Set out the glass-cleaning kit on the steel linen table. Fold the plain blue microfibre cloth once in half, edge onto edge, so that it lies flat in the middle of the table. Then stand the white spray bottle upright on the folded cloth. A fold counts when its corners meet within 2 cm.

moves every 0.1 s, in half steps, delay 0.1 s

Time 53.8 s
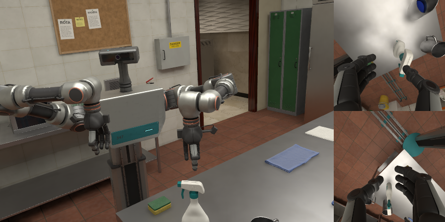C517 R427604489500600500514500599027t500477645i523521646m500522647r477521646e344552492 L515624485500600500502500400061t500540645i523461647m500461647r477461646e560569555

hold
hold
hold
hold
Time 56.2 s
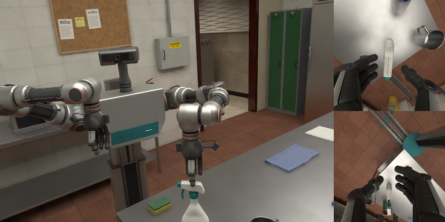C517 R426604489500600500514500599027t500477645i523521646m500522647r477521646e344552492 L513632469500600500484500401053t500536645i523466647m500466647r477466647e548576544

L499540502t500495500i500505500m500505500r500505500
L498524499t500495500i500506500m500505500r500505500
L498508499t500495500i500506500m500505500r500505500
Lt500494500i500506500m500505500r500505500
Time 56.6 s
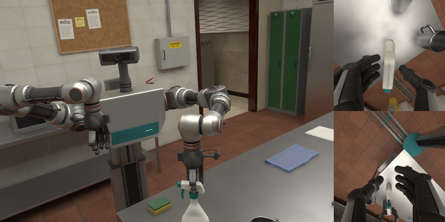C517 R427604489500600500514500599027t500477645i523521646m500522647r477521646e344552492 L514640469500600500484500401042t500531645i523471647m500471647r477471647e549580544

Lt500494500i500506500m500505500r500505500
Lt500494500i500506500m500505500r500505500
Lt500494500i500506500m500505500r500505500
Lt500494500i500506500m500505500r500505500
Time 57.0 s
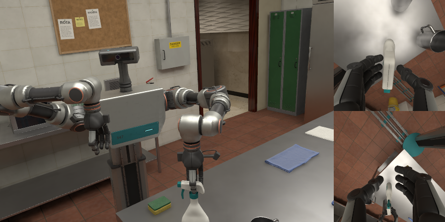C517 R427604489500600500514500599027t500477645i523521646m500522647r477521646e344552492 L514640469500600500484500401030t500525645i523478647m500477647r477477647e549581544

Lt500494500i500501500m500505500r500505500
Lt500494500m500505500r500505500
Lt500499500i500502500m500501500r500501500
Lt500489496i500508498m500506498r500506498
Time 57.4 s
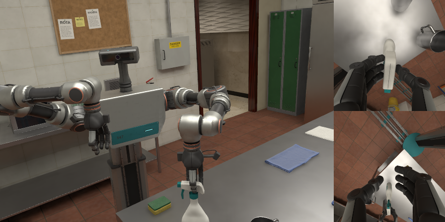C517 R427604489500600500514500599027t500477645i523521646m500522647r477521646e344552492 L514640469500600500484500401021t500520646i523481647m500481647r477481647e549580544

Lt500479489i500514495m500512495r500511495
Lt500471484i500517493m500516493r500516493
L500500500t500472485r500515494
Lm500516494r500515495
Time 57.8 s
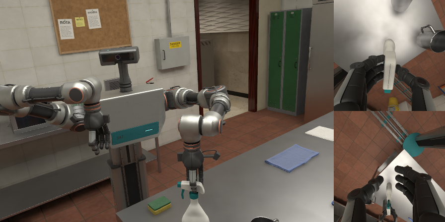C517 R427604489500600500514500599027t500477645i523521646m500522647r477521646e344552492 L514640469500600500484500401018t500518645i523483647m500483646r477482646e549581544

hold
hold
hold
hold
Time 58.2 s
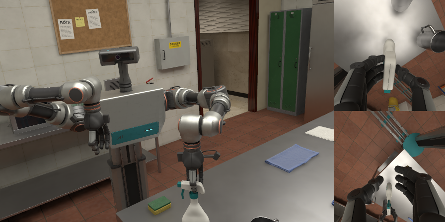C517 R427604489500600500514500599027t500477645i523521646m500522647r477521646e344552492 L514640469500600500484500401018t500518644i523483647m500483646r477482646e549581544

hold
hold
L503472504e502478505
L509446509500498500500
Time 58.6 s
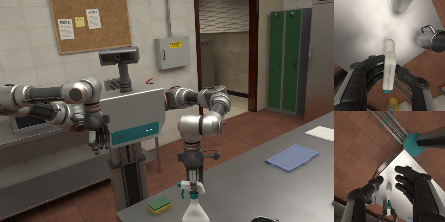C517 R427604489500600500514500599027t500477645i523521646m500522647r477521646e344552492 L514640469500600500484500401018t500518644i523483647m500483646r477482646e549581544

L524430522
L538432539500496500500
L558452556500492500500r500516494
L572478568500490500500
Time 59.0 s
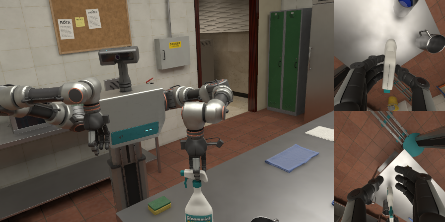C517 R426604489500600500514500599027t500477645i523521646m500522647r477521646e344552492 L519628474500600500486500401018t500518644i523483647m500482646r477482647e554573549

L579494574500488500500
L580496575502488501500
L579494574502488501500
L576494574500488500500
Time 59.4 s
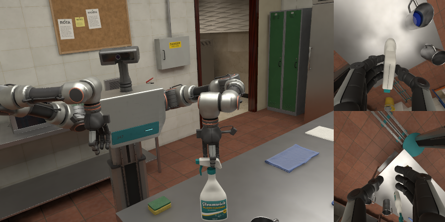C517 R427604489500600500514500599027t500477645i523521646m500522647r477521646e344552492 L535627489500600500494500400018t500518644i523483647m500482646r477482647e570572565

L576494574500490500500e553500583
L576494574502490501500e546500584
L577494573502488501500e542504583
L577496573501488498500e537506583
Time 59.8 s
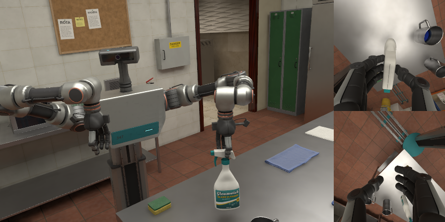C517 R427604489500600500514500599027t500477645i523521646m500522647r477521646e343552492 L552626506500600499503499400018t500518644i523483647m500482646r477482647e582573583

L577494573501490498500e533510583
L576494574502490501500e528514583
L576494574502488501500e523512585
L577494573500488500500
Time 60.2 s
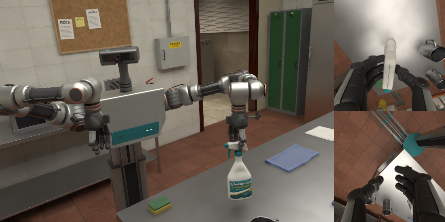C517 R427604489500600500514500599027t500477645i523521646m500522647r477521646e344552492 L569626522500600500511500401018t500518644i523483647m500482646r477482647e590575602

L577494573500490500500
L577494573501490498500
L577494573501488498500
L575494572500488500500
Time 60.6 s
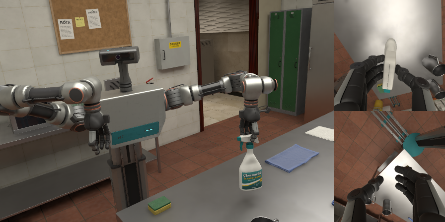C517 R427604489500600500514500599027t500477645i523521646m500522647r477521646e344552492 L587626538500600500519500402018t500518644i523483647m500482646r477482647e593580620

L575494572500488500500
L574494574501488498500
L577494573501488498500
L577494573501490498500
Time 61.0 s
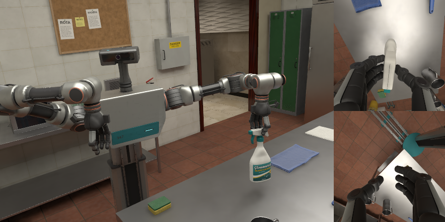C517 R427604489500600500514500599027t500477645i523521646m500522647r477521646e344552492 L603626554500600500528500404018t500518644i523483647m500482646r477482647e593585635

L575494572501490498500t500474487r500517493
L575494572501488498500
L575494572500488500500
L575494572500490500500
